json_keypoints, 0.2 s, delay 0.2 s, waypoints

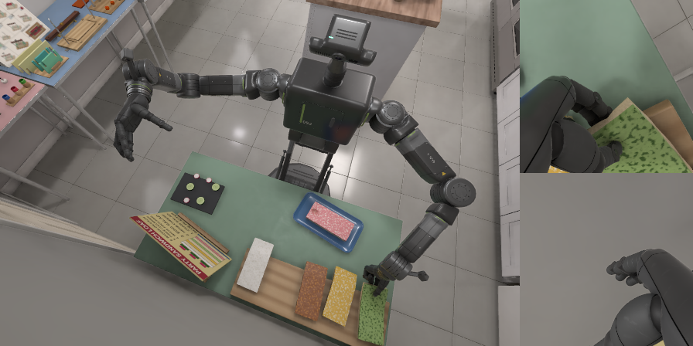R 478 -379 1473, 43 88 -18, 90 -43 5, 96, tips 15 -12 123, 21 106 124, 4 106 125, -13 107 122, -28 104 102. L 541 415 919, 74 10 -67, 66 8 74, 12, tips 16 -33 123, 23 -60 125, 6 -60 125, -10 -41 59, -22 -41 54. Base. Camera 683 16 1993, -38 -17 -91, -37 93 -2
{"right": {"points": [426.4, -485.3, 1494.3, 426.2, -354.1, 1470.4, 530.7, -404.2, 1476.1], "thumb": [14.9, -12.0, 123.1], "index": [21.1, 105.6, 124.2], "middle": [3.9, 106.3, 125.3], "ring": [-12.5, 106.7, 121.6], "little": [-28.1, 104.4, 102.2]}, "left": {"points": [452.2, 404.0, 999.4, 551.3, 416.7, 931.1, 530.3, 414.1, 907.4], "thumb": [15.7, -33.0, 123.4], "index": [23.1, -60.0, 124.9], "middle": [5.7, -59.7, 124.6], "ring": [-10.4, -41.2, 59.2], "little": [-21.7, -40.8, 53.9]}, "base": [0.0, 0.0, 0.000]}

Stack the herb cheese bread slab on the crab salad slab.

{"right": {"points": [425.7, -485.0, 1494.6, 425.7, -353.9, 1470.6, 530.1, -404.2, 1476.4]}, "left": {"points": [463.7, 406.0, 1059.8, 561.5, 418.6, 990.0, 543.1, 416.3, 969.3], "thumb": [15.8, -35.0, 122.7], "index": [22.9, -59.3, 124.6], "middle": [5.7, -59.3, 124.4], "ring": [-10.6, -41.5, 58.9], "little": [-21.2, -40.2, 54.2]}, "base": [0.0, -0.7, 0.000]}
